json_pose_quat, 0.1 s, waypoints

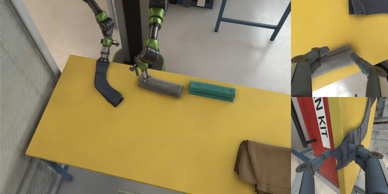R 305 -101 795, 82 0 -57, 57 1 82, 35, tips 0 -26 146, 12 26 147, -12 26 147. L 473 199 933, 21 0 -98, -60 -79 -13, 49, tips 0 33 145, 12 -33 146, -12 -33 146. Base. Camera 1317 472 2328, -45 -14 -88, -23 97 -3
{"right": {"position": [0.305, -0.101, 0.795], "rotation": [0.329, 0.623, 0.630, 0.327], "gripper": 0.035, "thumb": [0.000, -0.026, 0.146], "index": [0.012, 0.026, 0.147], "middle": [-0.012, 0.026, 0.147]}, "left": {"position": [0.473, 0.199, 0.933], "rotation": [0.034, -0.940, 0.325, -0.100], "gripper": 0.049, "thumb": [0.000, 0.033, 0.145], "index": [0.012, -0.033, 0.146], "middle": [-0.012, -0.033, 0.146]}, "base": [0.000, 0.000, 0.000]}

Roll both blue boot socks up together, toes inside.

{"right": {"position": [0.302, -0.100, 0.794], "rotation": [0.353, 0.614, 0.612, 0.353], "gripper": 0.034, "index": [0.012, 0.025, 0.147], "middle": [-0.012, 0.024, 0.147]}, "left": {"position": [0.474, 0.199, 0.933], "thumb": [0.000, 0.034, 0.145], "middle": [-0.012, -0.034, 0.146]}}
